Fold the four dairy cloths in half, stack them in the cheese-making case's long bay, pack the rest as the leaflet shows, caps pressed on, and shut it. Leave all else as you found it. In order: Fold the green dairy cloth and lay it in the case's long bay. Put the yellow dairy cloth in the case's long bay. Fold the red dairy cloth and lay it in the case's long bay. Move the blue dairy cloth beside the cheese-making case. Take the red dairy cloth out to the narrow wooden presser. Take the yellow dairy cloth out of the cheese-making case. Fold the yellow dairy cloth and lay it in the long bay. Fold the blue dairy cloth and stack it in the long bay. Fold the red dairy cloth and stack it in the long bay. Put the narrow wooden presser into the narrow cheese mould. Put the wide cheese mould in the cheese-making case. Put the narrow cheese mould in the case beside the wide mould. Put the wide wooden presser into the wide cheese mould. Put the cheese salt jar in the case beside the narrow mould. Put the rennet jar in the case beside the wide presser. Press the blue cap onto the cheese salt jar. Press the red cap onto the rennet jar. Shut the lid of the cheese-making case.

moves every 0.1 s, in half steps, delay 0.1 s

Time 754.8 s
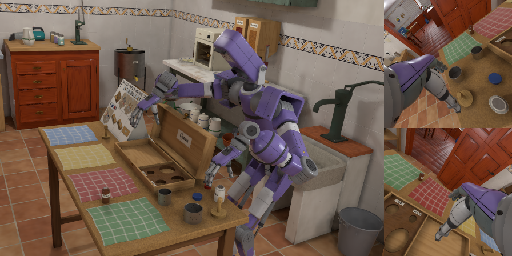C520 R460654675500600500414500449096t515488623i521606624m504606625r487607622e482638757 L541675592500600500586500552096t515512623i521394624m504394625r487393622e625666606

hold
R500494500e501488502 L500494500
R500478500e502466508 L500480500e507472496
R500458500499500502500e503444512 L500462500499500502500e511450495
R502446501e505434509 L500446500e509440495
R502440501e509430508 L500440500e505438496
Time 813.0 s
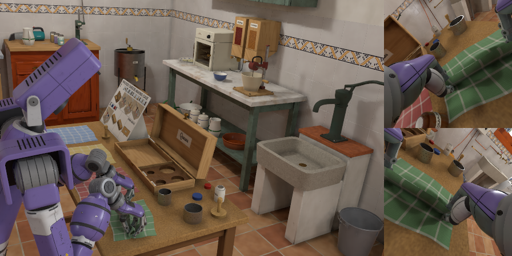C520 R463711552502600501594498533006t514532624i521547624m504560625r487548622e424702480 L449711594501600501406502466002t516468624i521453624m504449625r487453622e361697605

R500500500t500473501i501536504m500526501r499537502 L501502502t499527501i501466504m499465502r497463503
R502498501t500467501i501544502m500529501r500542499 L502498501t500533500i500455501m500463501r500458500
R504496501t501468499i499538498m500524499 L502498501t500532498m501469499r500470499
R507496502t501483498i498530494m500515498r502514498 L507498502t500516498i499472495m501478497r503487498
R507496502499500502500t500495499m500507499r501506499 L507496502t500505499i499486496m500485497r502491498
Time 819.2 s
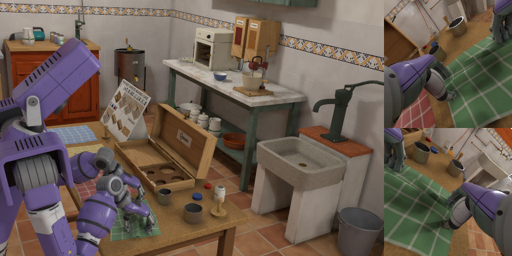C520 R468711554499600501595500530046t515516624i521577625m504577625r488578622e426702485 L455711597500600500404500471046t515484624i521423626m504423625r488422622e366696607

Rt500505500i500495500m500496500r500494500 L498510499t500495500i500505500m500505500r500506500
Rm500496500r500494500 Lt500496500i500506500m500505500r500506500
R498510499t500505500i500495500r500494500 Lt500496500m500505500r500506500
Rt500505500i500495500m500496500r500494500 Lt500496500i500501500m500505500r500506500
Ri500494500m500495500r500494500 Lt500496500m500505500r500506500
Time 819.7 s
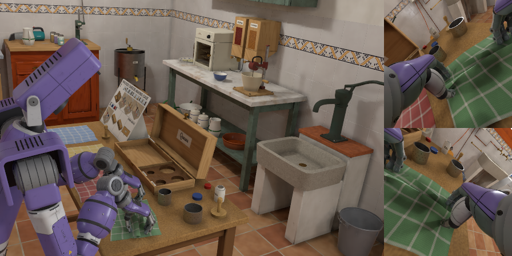C520 R468711554500600501595500530042t515519624i521575626m504576625r488569622e426702485 L455711597500600500404500471036t515477624i521426626m504427625r488431622e366696607

R498510499t500506500i500499500r500494500 Lt500496500m500505500r500506500
Rt500506500m500495500r500494500 Lt500496500m500501500r500506500
R498510499497500503500t500506500m500495500r500494500 Lt500496500r500506500
Rt500507500m500499500r500494500 Lt500496500r500506500
Rt500508499r500494500 Lt500496500r500506500
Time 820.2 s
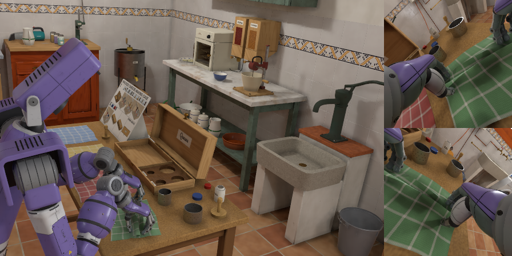C520 R468711554499600500595500530039t515521625i521575626m504574626r488560622e426702485 L455711597500600500404500471030t515471624i521425626m504428626r488440622e366696607

Rt501509498i500495499m500497499r500505500 Lt500496500m500501500r500506500
Rt502521494i500488497m500493498r500511499 Lt499496500r500506499
Rt503530489i499481495m500489497 Lt499496500r500506499
Rt503528488i499480495m500490497 Lt500496500r500505500
Rt502517492m500491498r500501500 Lt500495500
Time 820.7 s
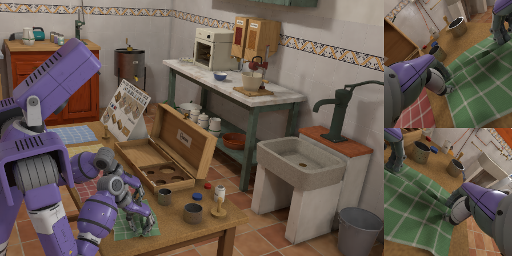C520 R468711554499600500595501530013t516540620i521567624m504571624r488565621e426702485 L455711597500600500404500471024t515466625i521425626m504428625r487450621e366696607

Rt501510496i500491498m500494499r500498500 Lt500495500
Rt501510496i500490498m500495500 Lt500495500
Rt501511495i500489497r500497500 Lt500495500
Rt502512495i500488497m500494499r500497500 Lt500494500
Rt502513494i500487496r500497500 Lt500494500
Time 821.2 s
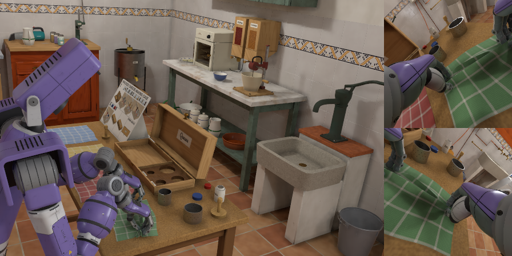C520 R468711554499600500595501530000t517548618i520562623m504563623r488565621e426702485 L455711597500600500404500471018t515459625i521425626m504428625r487452622e366696607

Rm500494498
Rt501514493m500494498r500498500 Lt500493497i500507499m500505499r500484500
Ri499486495 Lt502480491i500514497m500508498r500482500
Lt503470485i500521495m500512497
Rt501514493m501494498 Lt503473486i500519495m500511497
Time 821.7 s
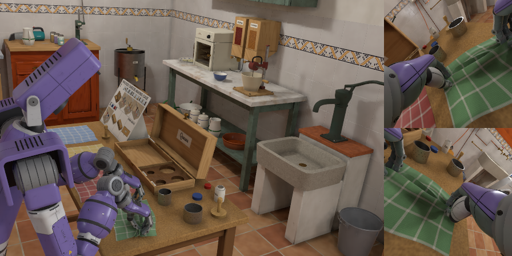C520 R468711554499600500595501530000t517549618i521562624m504562623r488561621e426702485 L455711597500600500404500471005t516449623i521428625m504430625r487441622e366696607

Rr500499500 Lt503479488
Lt503479488
Rt501515493i500485495 Lt503478488i499518496m500508498r500502500
hold
Li499518495
Ri499484495m500493498r500499500 Lt503477487m501508497
